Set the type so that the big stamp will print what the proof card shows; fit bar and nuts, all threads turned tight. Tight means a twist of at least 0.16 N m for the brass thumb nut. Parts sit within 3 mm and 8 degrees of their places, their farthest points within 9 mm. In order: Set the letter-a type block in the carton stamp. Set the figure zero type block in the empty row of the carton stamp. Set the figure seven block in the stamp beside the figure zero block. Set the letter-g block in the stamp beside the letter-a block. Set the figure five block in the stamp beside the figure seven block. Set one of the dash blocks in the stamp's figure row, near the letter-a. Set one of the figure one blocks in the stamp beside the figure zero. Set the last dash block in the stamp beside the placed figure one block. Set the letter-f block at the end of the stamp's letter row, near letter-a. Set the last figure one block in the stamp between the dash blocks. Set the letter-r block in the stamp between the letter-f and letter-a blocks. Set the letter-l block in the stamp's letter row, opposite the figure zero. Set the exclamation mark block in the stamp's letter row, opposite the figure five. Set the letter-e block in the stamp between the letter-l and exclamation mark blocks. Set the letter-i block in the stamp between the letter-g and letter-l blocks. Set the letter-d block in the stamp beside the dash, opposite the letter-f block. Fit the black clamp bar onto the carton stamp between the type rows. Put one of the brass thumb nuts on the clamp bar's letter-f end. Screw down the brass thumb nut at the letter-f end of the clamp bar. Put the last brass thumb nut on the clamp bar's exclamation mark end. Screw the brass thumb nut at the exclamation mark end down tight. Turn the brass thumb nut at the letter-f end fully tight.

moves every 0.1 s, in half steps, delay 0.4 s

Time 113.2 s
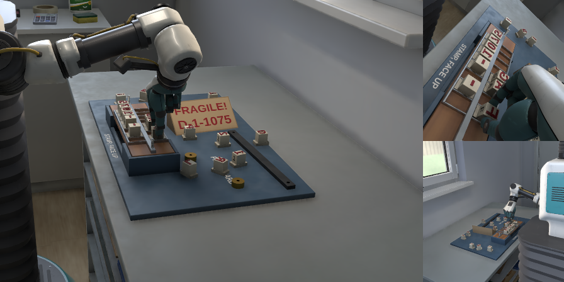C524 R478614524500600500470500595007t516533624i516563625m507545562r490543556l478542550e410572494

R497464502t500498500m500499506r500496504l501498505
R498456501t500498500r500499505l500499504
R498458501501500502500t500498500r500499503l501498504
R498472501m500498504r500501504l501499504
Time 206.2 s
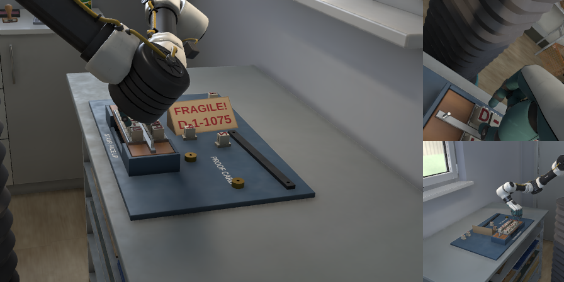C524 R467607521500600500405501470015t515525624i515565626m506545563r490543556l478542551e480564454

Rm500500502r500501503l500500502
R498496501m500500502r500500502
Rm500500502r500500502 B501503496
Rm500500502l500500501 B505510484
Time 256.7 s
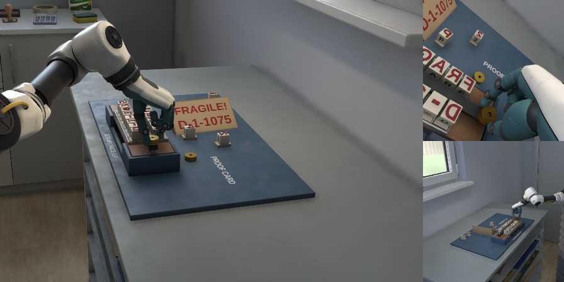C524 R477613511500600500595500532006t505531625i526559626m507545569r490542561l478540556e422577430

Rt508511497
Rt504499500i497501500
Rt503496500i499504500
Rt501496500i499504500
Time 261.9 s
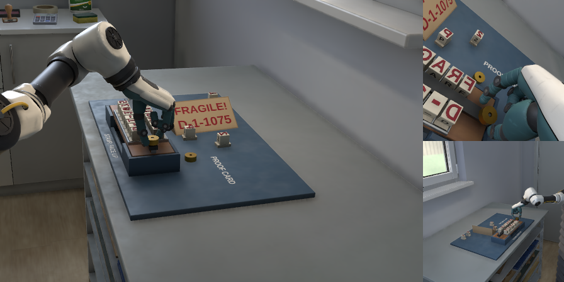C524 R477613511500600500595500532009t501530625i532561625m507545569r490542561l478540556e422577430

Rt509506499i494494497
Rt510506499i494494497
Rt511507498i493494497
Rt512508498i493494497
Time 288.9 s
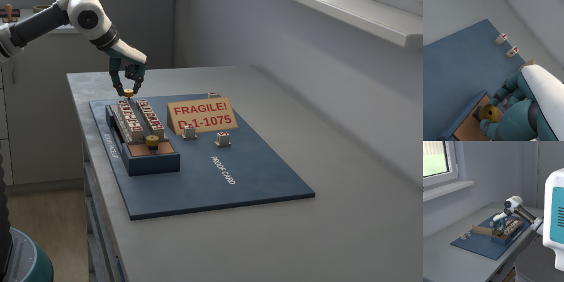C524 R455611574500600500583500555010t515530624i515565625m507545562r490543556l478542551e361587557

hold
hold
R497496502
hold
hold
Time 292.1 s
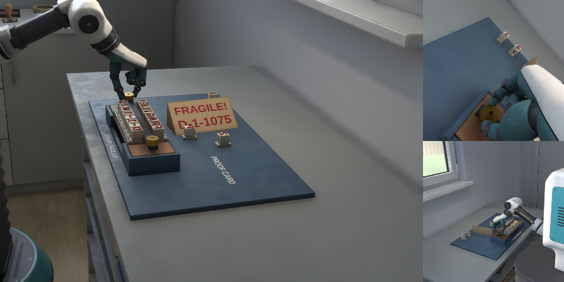C524 R455613574500600501583500555010t513530624i516565626m507544569r490542562l478541556e361587557

Rt485505500i513494500
Rt487508500i511493500
Rt495509499i505492499
Rt503510499i498491498
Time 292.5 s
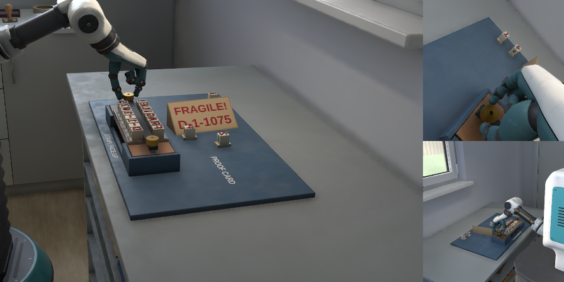C524 R455613574499600500583500555016t510526624i520569626m507544569r490542562l478541556e360587557

Rt508510499i494490498
Rt510506500
hold
Ri496495498
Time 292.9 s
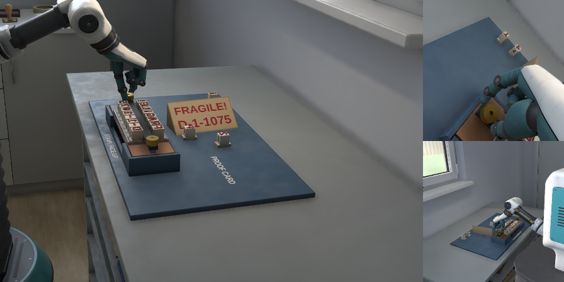C524 R455613574499600500583500555001t499536624i530559625m507544569r490542562l478541556e361587557

Rt510505499i495495497
Rt511505498i495495497
Rt511506498i494494497
Rt511507498i494493498
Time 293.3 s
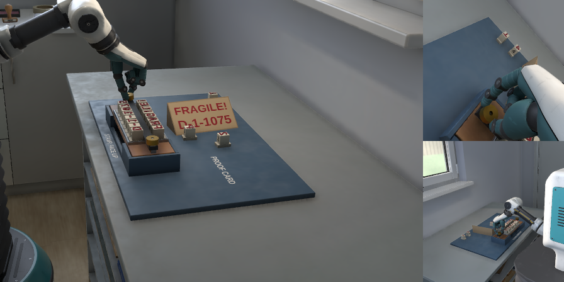C524 R455613574500600500583500555001t502535624i527559626m507544569r490542562l478541556e361587557

Rt511508498i494492498
Rt510510497
Rt505500500i497500500
Rt503497499i499503499
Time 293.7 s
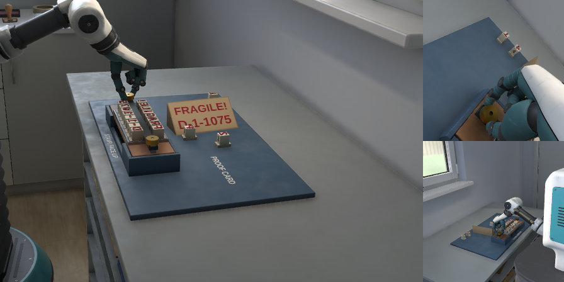C524 R455613574499600501583500555008t507531624i520563625m507544569r490542562l478541556e361587557

Rt501496499i499504499
Rt498497500i502503500
Rt492499500i508501500
Rt487504500i513496500
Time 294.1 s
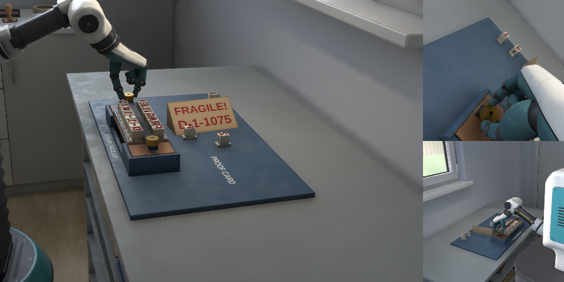C524 R455613574500600501583500555012t514528625i515566626m507544569r490542562l478541556e361587557

Rt486507500i513493500
Rt492508500i508492500
Rt500509500i501492499
Rt506510499i495490498
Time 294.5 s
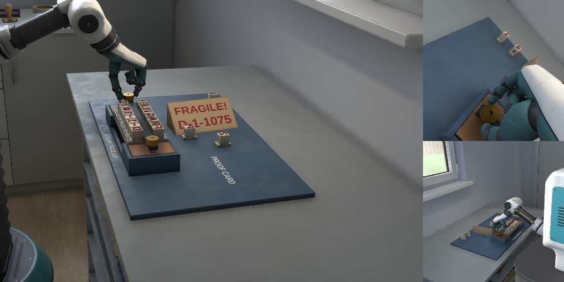C524 R455613574499600500583500555016t509526624i521569625m507544569r490542562l478541556e360587557

Rt509510499i494490497
Rt509506499i495494498
hold
Rt509505499i495495498
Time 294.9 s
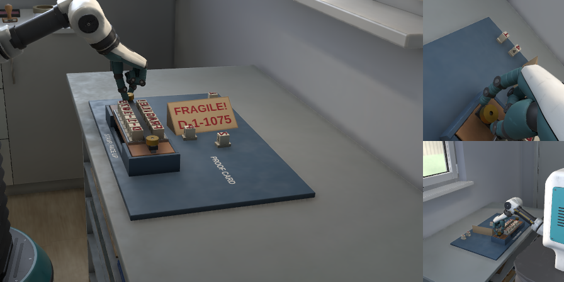C524 R455613574499600500583500555002t500535624i530559625m507544569r490542562l478541556e361587557

Rt510506499i494495498
Rt511506498i494495497
Rt512507498i494494497
Rt512508497i495492497
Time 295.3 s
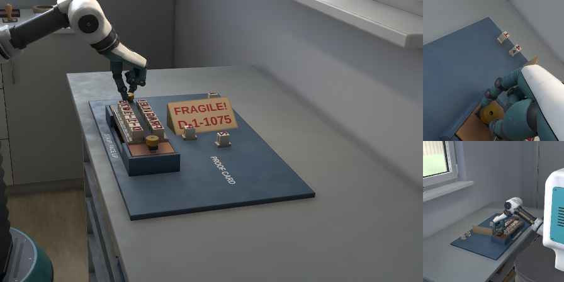C524 R455613574499600500583500555003t502534624i526560625m507544569r490542562l478541556e361587557

Ri496491497
Rt508510497
Rt503499500i498502500
Rt501496500i499505500
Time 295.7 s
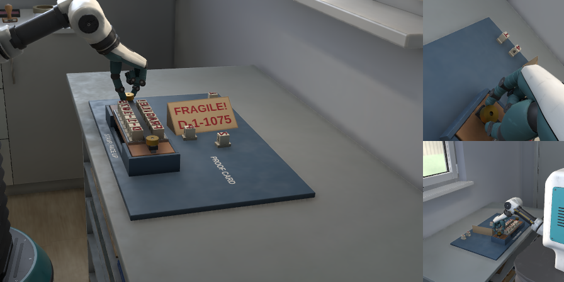C524 R455613574499600501583500555009t508531624i520564625m507544569r490542562l478541556e361587557

Rt499496500i500504500
Rt494498500i505502500
R498498501t489502500i511498500
Rt486506500i514494500
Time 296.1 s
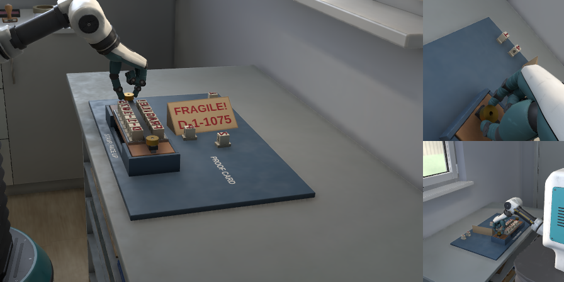C524 R455613574499600500583500555012t514529624i516566625m507544569r490542562l478541556e361587557

Rt489508500i510492500
Rt496508499i503492499
Rt505510499i497491498
Rt508510499i494490498
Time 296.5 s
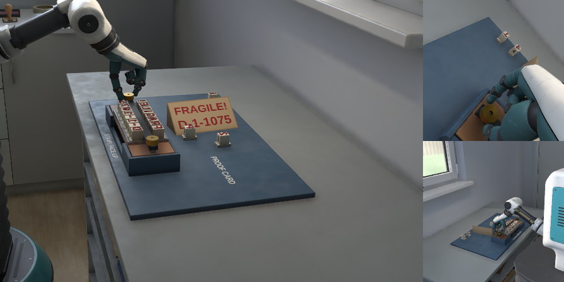C524 R455613574499600500583500555014t506527624i524568626m507544569r490542562l478541556e361587557

Rt509506500i495493498
hold
Rt509505499i495494497
Rt510505499
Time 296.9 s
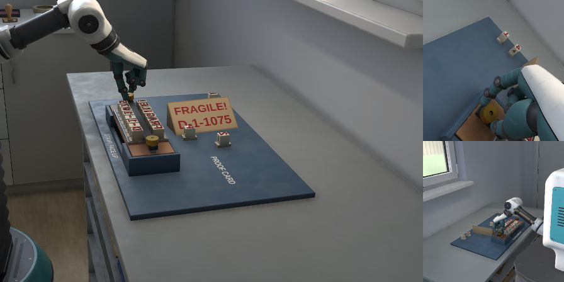C524 R455613573499600500583500555001t501536624i529559625m507544569r490542562l478541556e361587557

Rt511506498i494494497
Rt512507498i494494497
Rt512507498i494493498
Rt511509497i495492497
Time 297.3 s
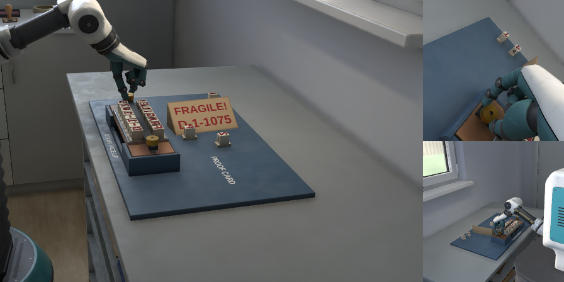C524 R455613574499600500583500555003t502534624i526560625m507544569r490542562l478541556e361587557

Rt509510497
Rt504499500i497500500
Rt502497500i499503500
Rt501496500i499504500
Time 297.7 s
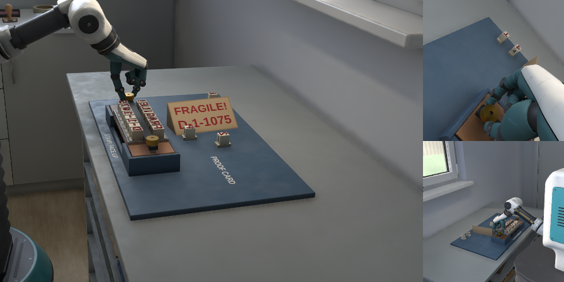C524 R455613574499600500583500555009t510530625i519564626m507544569r490542562l478541556e361587557

Rt497497500i503503500
Rt491500500i509500500
Rt486505500i513495500
Rt487508500i513493500
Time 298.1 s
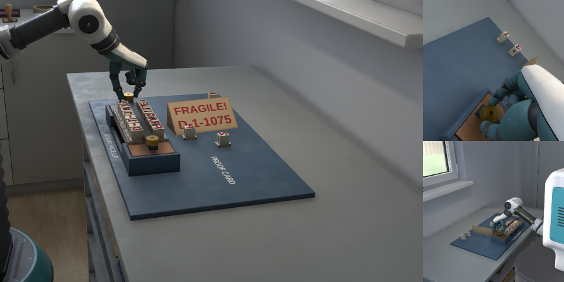C524 R455613574499600500583500555014t514527624i515568625m507544569r490542562l478541556e361587557

Rt493508499i506492499
Rt502509499i499492498
Rt507510499i494490498
Rt508509499i494491498
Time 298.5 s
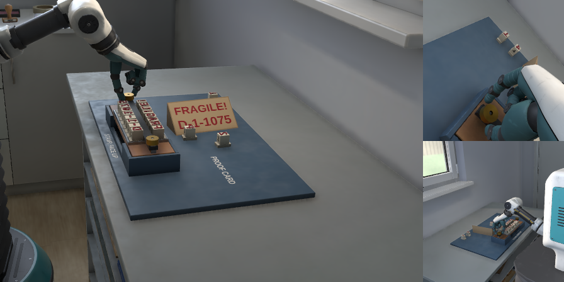C524 R455613574499600500583500555012t503528625i527566626m507544569r490542562l478541556e361587557

Rt509506500i496493499
Ri496494498
Rt510505499i495494497
Rt511505498i494495497
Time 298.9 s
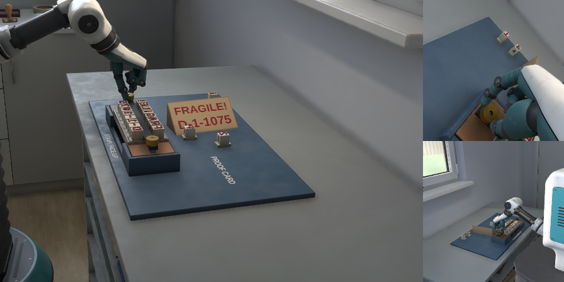C524 R455613574499600500583500555001t501536624i528559625m507544569r490542562l478541556e360587557

Rt512506498i494494497
Rt511507497i494493497
Rt511509497i495492497
Rt510510497i496491497
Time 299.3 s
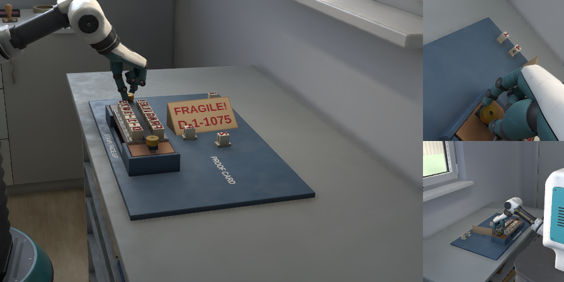C524 R455613574499600501583500555005t504533624i524561625m507544569r490542562l478541556e361587557

hold
Rt503498500i498502500
Rt501496500i499505500
Rt499496500i502504500
